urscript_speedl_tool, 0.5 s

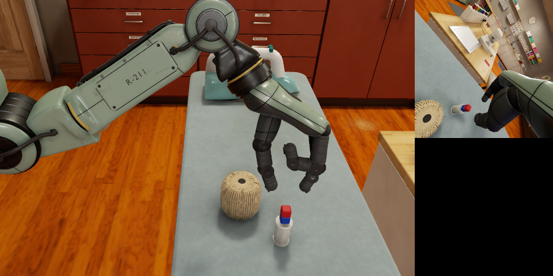R 130 388 429, -1 94 -34, 100 0 -5, 18, tips 19 30 149, 20 83 150, 8 52 89, -13 48 79. Camera 1389, 1 58 81, 100 -1 0

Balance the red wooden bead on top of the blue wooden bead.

speedl(in_tool([-0.046, -0.044, -0.125, 0.00, 0.00, 0.00]), a=5)
rq_move(215)
set_thumb([0.000, 0.000, 0.000])
set_index([0.000, 0.000, 0.000])
set_middle([0.000, 0.000, 0.000])
set_ring([0.000, 0.000, 0.000])
